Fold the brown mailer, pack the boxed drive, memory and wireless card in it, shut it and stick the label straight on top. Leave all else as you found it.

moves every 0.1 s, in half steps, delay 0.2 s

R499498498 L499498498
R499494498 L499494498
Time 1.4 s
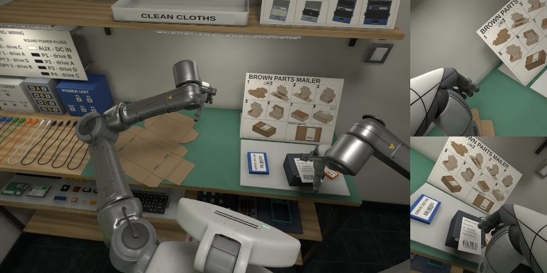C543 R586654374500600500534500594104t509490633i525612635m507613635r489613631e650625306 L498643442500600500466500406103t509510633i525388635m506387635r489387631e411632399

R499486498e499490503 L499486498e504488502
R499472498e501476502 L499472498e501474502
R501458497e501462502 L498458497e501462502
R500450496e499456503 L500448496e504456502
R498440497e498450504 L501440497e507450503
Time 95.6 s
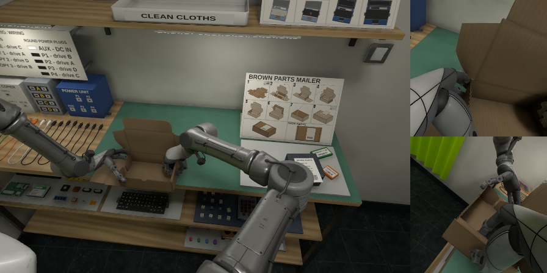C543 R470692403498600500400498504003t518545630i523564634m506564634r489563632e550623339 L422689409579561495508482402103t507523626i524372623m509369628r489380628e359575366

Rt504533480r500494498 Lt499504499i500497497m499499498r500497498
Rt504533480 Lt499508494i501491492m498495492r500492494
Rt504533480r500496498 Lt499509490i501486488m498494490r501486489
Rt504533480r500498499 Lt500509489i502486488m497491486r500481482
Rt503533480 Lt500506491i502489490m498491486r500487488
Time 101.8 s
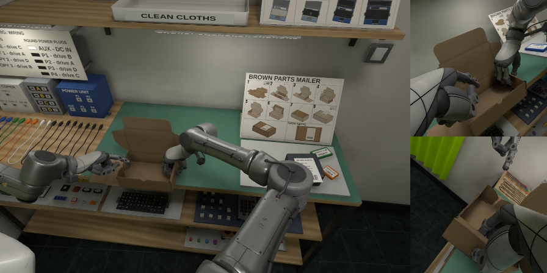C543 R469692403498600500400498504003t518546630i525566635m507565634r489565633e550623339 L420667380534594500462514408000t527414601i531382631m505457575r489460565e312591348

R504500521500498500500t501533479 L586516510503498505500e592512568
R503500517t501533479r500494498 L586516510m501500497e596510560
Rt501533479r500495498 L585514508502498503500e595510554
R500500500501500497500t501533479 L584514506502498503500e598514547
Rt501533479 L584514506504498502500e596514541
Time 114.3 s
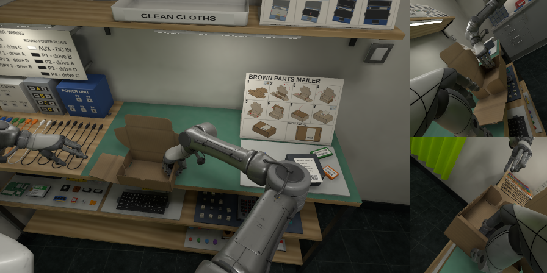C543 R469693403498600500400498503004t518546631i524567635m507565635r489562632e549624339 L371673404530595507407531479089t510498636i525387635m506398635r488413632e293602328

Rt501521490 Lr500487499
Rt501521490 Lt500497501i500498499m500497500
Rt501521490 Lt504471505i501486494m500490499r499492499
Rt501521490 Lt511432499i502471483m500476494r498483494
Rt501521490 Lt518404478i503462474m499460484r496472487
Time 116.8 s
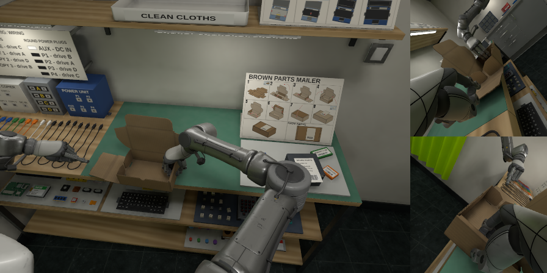C543 R469693403498600500400498503004t518546631i524567635m507565635r489562632e549624339 L362694418538589523408539500000t527415602i531384634m505457574r489460563e298623335

Rt500521490 L523546502502504496500i500497498m501500497
Rt500521490 L535526495502502499500i500497498
Rt500521490 L536500494498502497500i500497498
Rt500521490 L535476495491506489500m500500497
Rt500521490 L533460496486506485500
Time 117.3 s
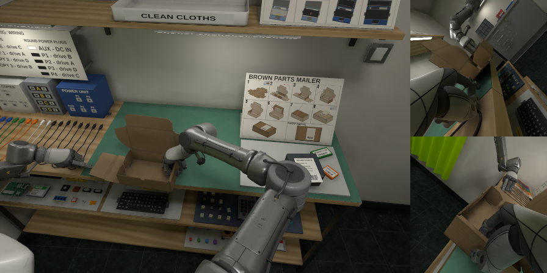C543 R469693403498600500400498503004t518546631i524567635m507565635r489562632e549624339 L368704420543587524410543506000t527415602i531385634m506457572r489460563e302633339

Rt500521490 L536454494485506488500
Rt500521490 L539456490487508494500m500500498
Rt500521490 L543456490488508500500i501495497e515470521
Rt500521489 L545456489490506504500i501495497
Rt500521489 L545458489490506506500i501495497
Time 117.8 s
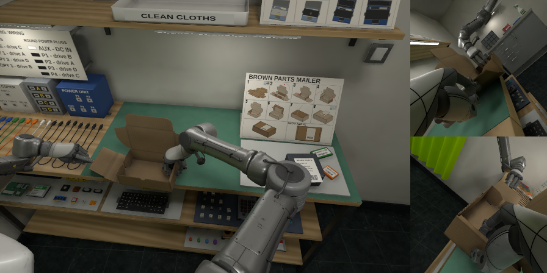C543 R469693403498600500400498503004t518546631i524566635m507565635r489562632e549624339 L377694418551585511414551506000t527415602i530386634m505457571r489460563e305629343

Rt500521489 L545462486490506506500i501495496
Rt500522489 L552466484490504506500i501494495
Rt500522489r500496499 L556470484491502508500
Rt500522489 L558474483491502508500i501494495
Rt500522489 L566480480493502511500i501495496
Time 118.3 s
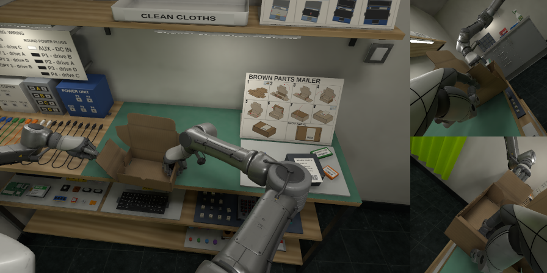C543 R469693403498600500400498502004t518545631i524566635m507565635r489562632e549624339 L389686414546589501411546505000t527415602i531383631m505457571r489460563e308621347

Rt500522489r500497499 L579490479497500514500i501493496
Rt500522489 L571494482500498512500i501491496
Rt500522489i499486495 L538496488i500497500
Rt500522489 L487500499500500500500i499499501
Rt500522489 L435502510499504491500i499502502
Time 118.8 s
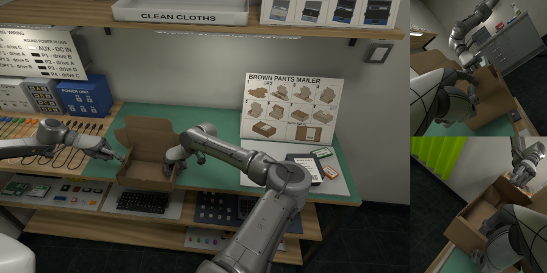C543 R470693403498600500400498502004t518545630i525566635m507565635r489562632e549624339 L404683410538593499407538503000t527415602i532376626m505457571r489460563e313616351

Rt500522489 L404514515500506486500i500504503
Rt500522489 L398532519500506486500i500503502
Rt500522489 L405542517500506488500i500502502e503540498
Rt500522489 L408538515499504494500i500502501
Rt500522489 L415510511500498500500
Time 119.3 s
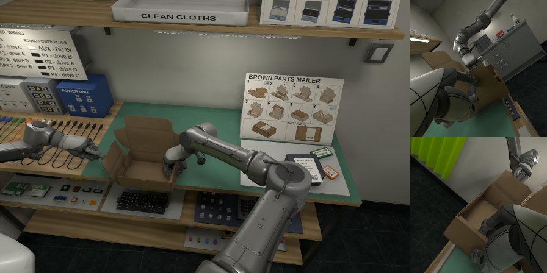C543 R469693403498600500400498503004t518545630i525566635m507565635r489562632e549624339 L384688414547588496412547507000t527415602i531380630m505457571r489460563e309623348

Rt500522489r500496498 L427472501501492509500i500501501
Rt500522489 L452432487501486516500
Rt500522489 L484406475500482519500
Rt500522489r500495498 L501418476500484514500
Rt500522489 L505454485
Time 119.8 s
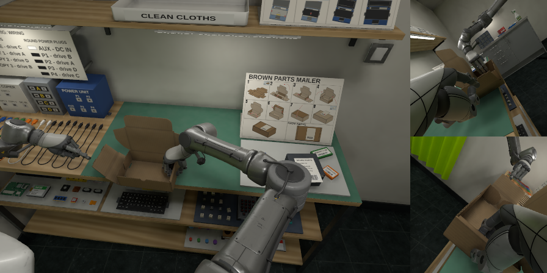C543 R469693403498600500400498503004t518545630i525566635m507565635r489562632e549624339 L369680414540592500408540500000t527415602i531381631m505457571r489460563e301613340

Rt500522489
Rt500522489
Rt500522489
Rt500522489
Rt500522489 Lt500500501
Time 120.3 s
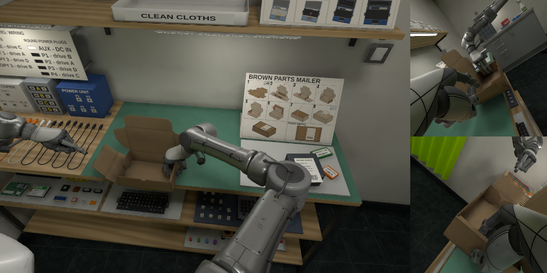C543 R469693403498600500400498503004t518545630i525566635m507565635r489562632e549624339 L369674412538593501407538497000t527415602i531381631m505457571r489460563e299609338

Rt500522489 Lt497509511i499501501m500501506r500501502
Rt500522489 Lt492533527i496503502m500498528r500505517
Rt500522489 Lt485571533i495505503m500472556r499483554
Rt500522489 Lt485581521i495506503m501438557r499448565
Rt500522489 Lt489562505r500429547
Rt500522489 Lt495533496m501462509r501448516
Rt500522489 Lt498513497m501481500r501477500
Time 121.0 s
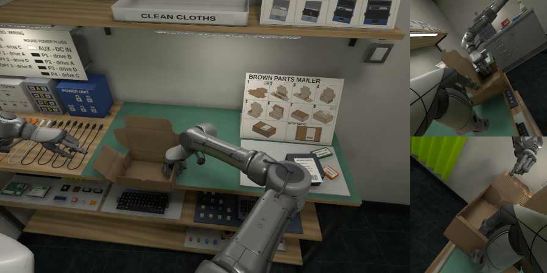C543 R469693403498600500400498503004t518545630i525566635m507565635r489562632e549624339 L369674412538593501407538497051t514477637i526385634m505433626r488447616e299609338

Rt500522489 Lr500487498
Rt500522489 Lm500493500
Rt500522489 L503496498t500498500i500502500m500505500r500501499
Rt500522489 L509494499500504500500t501494500i500505500m500510500r500509500
Rt500522489 L513492501502506499500t501491500i500508500m500512500r500512500
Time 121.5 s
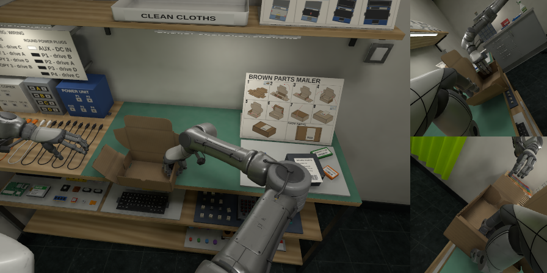C543 R469693403498600500400498503004t518545630i525566635m507565635r489562632e549624339 L369674412538593501407538497103t509510633i525388635m507388635r489387631e299609338

Rt500522489 L515494502502508499500t502490500i500509500m500511500r500511500
Rt500522489 L515494502500508500500t502490500i500510500m500511500r500511500
Rt500522489 L517492501499508498500t502490500i500511500m500511500r500511500
Rt500522489 L517492501499508498500t502490500i500511500m500511500r500511500
Rt500522489 L515492502500508500500t502489501i500511500m500506500r500505500
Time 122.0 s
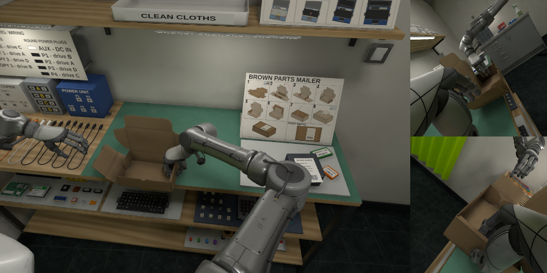C543 R469693403498600500400498503004t518545630i525566635m507565635r488562632e549624339 L372673413538592499408538502076t511496633i525402635m507406635r489406631e302609341

Rt500522489m500495497 L515492502500508500500t502490501i500506500m500505500r500505500
Rt500522489 L514494500501508497500t501496500i500505500m500504500r500504500
Rt500522489 L514496500501508497500t500497500i500504500
Rt500522489 L513498501500506500500t500496500
Rt500522489 L513500501500506500500t500501500i500501500
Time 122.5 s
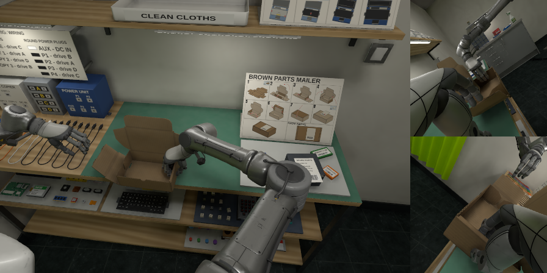C543 R469693403498600500400498503004t518545630i525566635m507565634r488562632e549624339 L375672413540592496409540509051t513483634i525414635m507416635r489416631e305610344

Rt500522489 L510506501499508498500t500499500
Rt500522489 L506520501499508494500i500501500
Rt500522489 L494546501499504484500
Rt500522489i497485495 L489566502497500476500
Rt500522489 L507568500497500476500
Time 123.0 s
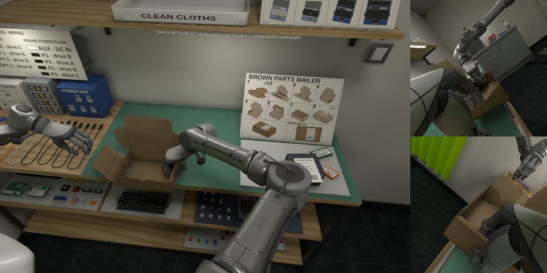C543 R469693403498600500400498503004t518545630i525566635m507565634r488562632e549624339 L378674414542590493411543514048t513482634i525417635m507417635r489417631e308616348

Rt500522489 L537552498497500483500
Rt500522489m499495498 L566518496e526522519
Rt500522489i499486495 L583488493e521494518
Rt500522489 L585460489e515480517
Rt500522489 L581450487502500499500e512478511
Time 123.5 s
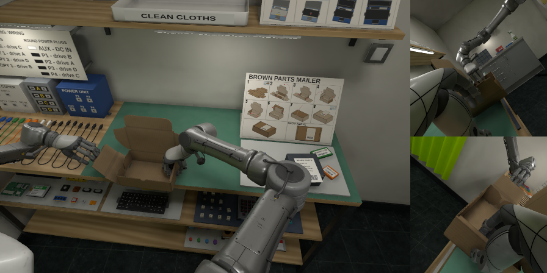C543 R469693403498600500400498502004t518545630i524566635m506565634r488562632e549624339 L386686414555583491418556513047t513481634i525417635m507418635r489417631e313626351

Rt500522489i498485495 L582460484500500493500
Rt500522489 L587484484499498487500t500499500r500501500
Rt500522489 L585512485497498480500t500495500i500503500m500501500
Rt500522490 L574530489497500480500t501487498i500507499m500503499r500504500
Rt500522490 L553540498t502474494i499514497m500508498
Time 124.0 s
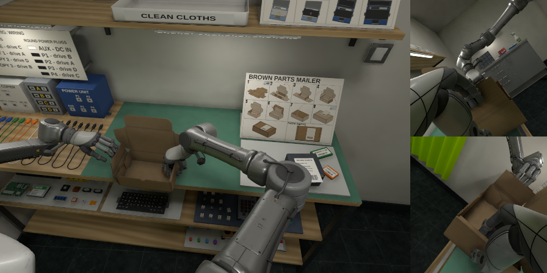C543 R469693403498600500400498502004t518545630i524566635m506565635r488562632e549624339 L408679411560580491421560512047t513481634i525418635m507418635r489417631e317627354

Rt500522489 L533544503503500501500t502474493i499514497m500509498r500507500
Rt500522489 L517540504504498518500t503468487i498520494m500512497r500506500
Rt500523489 L512534497506500532500t501481493i499514497m500507499r500505500
Rt500523489i499487495m500497499r500498499 L516528495505500539500t499492498i499509498m500503500
Rt500524488 L515526493506502543500t498500501i500505499m500501500
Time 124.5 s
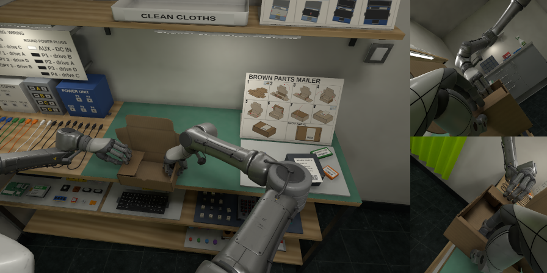C543 R470693403499600500400499503004t518544631i524564635m506563634r488560631e550624339 L416687412559580491421560512009t518455628i524430633m507428633r489425631e322630357

Rt500524488 L515528493506502543500t497506503i500502500m500499501
Rt500524488 L513528494506502543500t497506503i500501500
Rt500523489r501497499 L507518496507504541500t499499500m500499501
Rt500523489 L502510499508508540500t501490497i499506499m500503500r500504500
Rt500523489 L502510499508512540500t501488497i499507499r500505500e563438529
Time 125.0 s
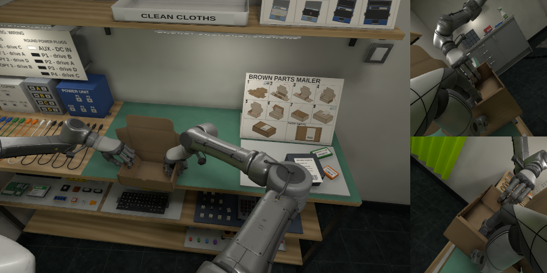C543 R470693403498600500400498503004t518544631i525565635m506564634r488561631e550624339 L418691411528596495405528516019t517463631i524428634m507427634r489427631e329615362

Rt500523489r500497499 L502508499508512535500t501489497i499508499m499504500
Rt500523489 L499508498504508521500t501489497i500510499r500503499
Rt500523489 Lt501486495i500511498m500504499
Rt500523489 Lt502484494i500512497m500505499
Rt500523489 L493510500t502483494i499512497
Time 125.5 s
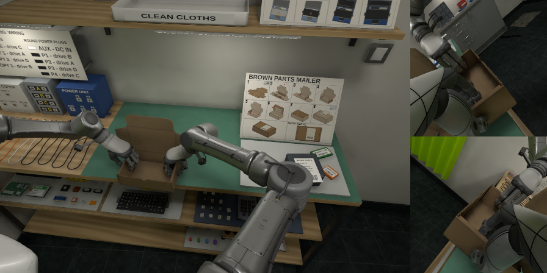C543 R470693403498600500400498503004t518545631i525565635m506564634r489561631e549624339 L418692411503600500403503524016t517461631i524428635m506428634r489431631e339604366

Rt500523489 Lt502482493i499513497
Rt500523489 L494508499t502481492
Rt500523489 L494506499t503479491i499514496m500506498
Rt500523489 L494504499t503479491i499515496
Rt500523489 Lt503478490
Rt500523489 L494502499t503477489i498516495
Rt500523489 Lt504476489i498517495m500507498
Rt500523489 Lt504475489
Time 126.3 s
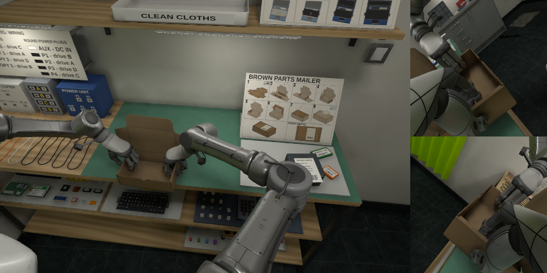C543 R470693403498600500400498503004t518545631i525565635m506564634r489561631e549624339 L417692411502600499403503524015t517460631i525428635m506429635r489431631e338604366

Rt500523489 L497500499t504472487i499520494m500509498
Rt500523489 Lt505471486
Rt500523489 Lt505470485i498521493m500510497
Rt500523489 L496502498501500497500t505469484i498521493
Rt500523489 L494502499498500489500t505468483m499510496
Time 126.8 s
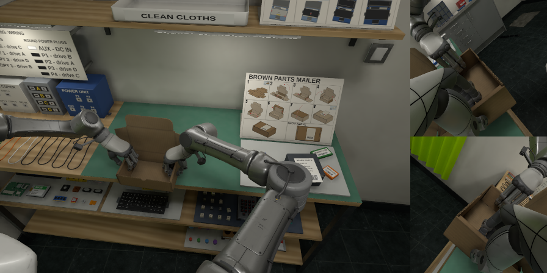C543 R470693403498600500400498503004t518545631i525565635m506564634r489561631e549624339 L417692411502600499403502524014t517460632i525429635m507430635r489431631e338604366

Rt500523489 L493500500495502480500t506467482i498522492m499511496
Rt500523489i498485495 L491500501494502475500t506466482i498523492
Rt500523489 L493498500495500473500t506466481i498524491
Rt500523489 L493498500495500473500t506466481m500512495r500502500
Rt500523489 L496498500494500475500t506466480i498525490m500512495
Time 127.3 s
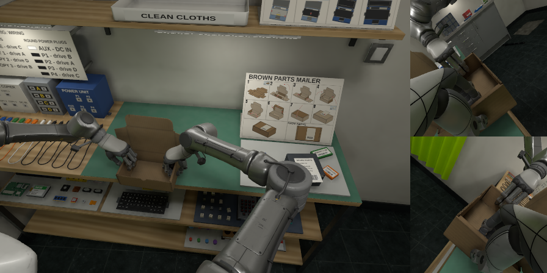C543 R470693403498600500400498503004t518545631i525565635m506564634r489561631e550624339 L416692412517599496404517524012t517458631i524429635m506430635r489431631e332612364

Rt500523489 Lt505468481r500505499
Rt500523489m500497499 L503498498499500494500t505469482i497523491m500510497r500505499
Rt501523489 Lt505469482r500505499
Rt501523488 Lt505468481i495523490
Rt501523488 Lt506468481
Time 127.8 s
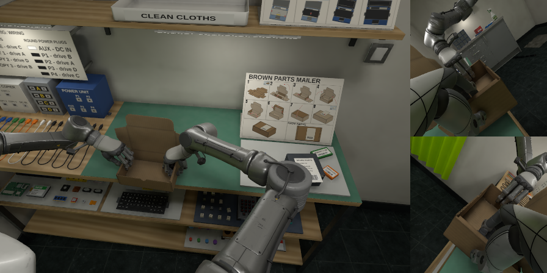C543 R470693403498600500400498503004t518544631i525565636m506564634r489561631e550624339 L416692412530595493408531523002t518453629i527434635m507435634r489435631e329618363

Rt501523488 Lt506468481r500504499
Rt501523489 L505496497500500504500t506468481
Rt501523489 L507498496504500518500t506468480
Rt501523489 L511500495508500532500t506468480
Rt501523488 L514500496510500539500t506467480
Rt501524488r500498500 L514504496508502540500t506467480
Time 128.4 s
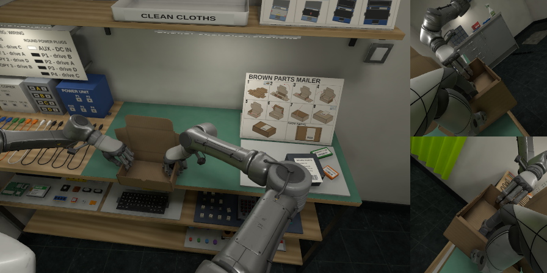C543 R470693403498600500400498503004t518544631i525565635m506564634r489561631e550624339 L416692412519598496405519523002t518454630i526435635m507436634r489436631e332612364

Rt501523488 L513506494508502540500
Rt501523488 L513510494509502541500
Rt501523488r500499500 L513514494512500542500
Rt501523489 L511514495509500537500
Rt501523489 L506514499505500523500t504467482i496520492m499508497r500503499
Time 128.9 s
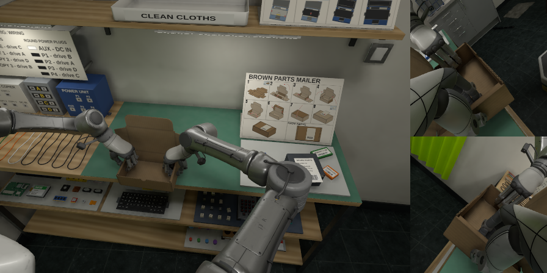C543 R470693403498600500400498503004t518544631i525565636m506564634r489562632e549624339 L417692411485599504404484523003t518457631i525437633m507438633r489438630e347596368

Rt501523489 L502514499t504466481
Rt501523489i498485494 Lt504465481r500503499
Rt501523489m500497499 L498512501501502502500t504465481
Rt501523488 Lt504465481
Rt501523488 Lt504465481
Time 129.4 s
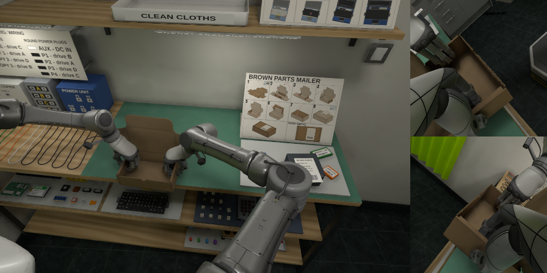C543 R470693403498600500400498503004t518544631i524565635m506564635r489562632e549624339 L417692411476597506406475523004t517459632i522438633m506439633r489440629e352592369

Rt501523489 L500514500500500504500t504465481
Rt501523489 L502514499504500510500t504465481
Rt501523489m500498499 L503516501504500514500t504465481
Rt501523488 L503518501503500517500t504464481i500518492e536502508
Rt501523488 L503518501504500518500t505464480e536506508
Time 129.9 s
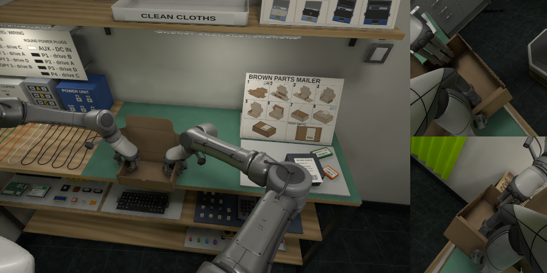C543 R470693403498600500400498503004t518545631i524565635m506564635r489562632e549624339 L417692411471595507407470523004t517460632i522439633m506439632r489441629e356590369

Rt501523488 L502520499504500518500t505463480e538504507
Rt501523489 L500520500503500517500t505462480r500501500e535506507
Rt501523489 Lt505462480
Rt501523489 Lt505461480
Rt501523489 Lt505461480r500501500
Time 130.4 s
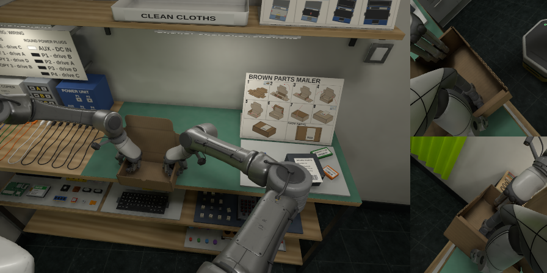C543 R470693403498600500400498503004t518545631i524565635m506564634r489562632e549624339 L418693411462592510411460521006t517462632i524440632m506440632r489442629e361589370

Rt501523489 Lt505461480
Rt501523489i498486495 Lt505461480
Rt501523489 Lt505461480r500501500
Rt500515494i499490497m500498500r500499499 Lt504465483i498514494m500505498
Rt500504499i500498500m500499500r500499500 L497516499t503470487i499511496m500503499r500499501
Rt500499500i501500500m500501500r500501500 L498514501t502474490i499508497m500502500r500498501
Ri500501500 L498512501t502477492i500507498m500501501
Rm500502500r500502500 L499510498t502479493i500506499m500500501r500498501
Rt500500499i500501500r500502500 L499508498t502480493i500505499
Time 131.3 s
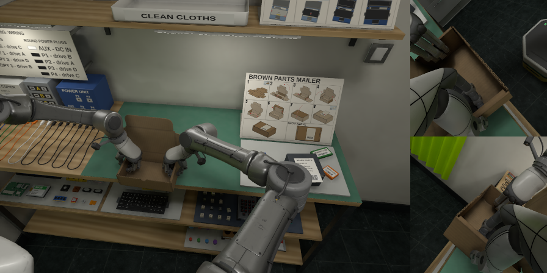C543 R470693403498600500400498503008t517542631i525567636m506565635r489563632e549624339 L418693411462592510411460521006t517462633i524440632m506439633r489441630e361589370

R497486499500502500500t500498500i500504500m500504500r500504500 Lt501481494
R496448498501508502500t498490501i500507499m500507500r500508499 L499504498t501482494i499505498
R495416496501516502500t499492502i500503500m500503500r500505499e516452492 Lt501483495
R504416491499522503500t498489502i500504500m500504500r500508499e525444484 L501502497t501483495
R514434484500528504500t498490501i500505500m500506500r500508500e535454473 L493500497t501484495
